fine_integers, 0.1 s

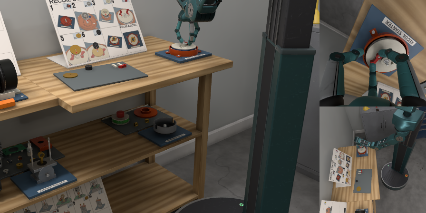R 158 -531 63, 0 0 -100, 75 66 0, 40, tips 0 -33 153, 22 13 153, -22 13 153. Base. Camera 351 1373 555, -3 -92 -40, -100 3 2
15814,-53094,6310,12867,28626,-55,3983,0,-3341,15250,2213,1278,15344,-2225,1284,15337,0,0,0

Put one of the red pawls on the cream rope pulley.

15819,-53096,6326,12867,28626,-62,3702,0,-3357,15253,2113,1227,15344,-2125,1234,15337,20,0,-5
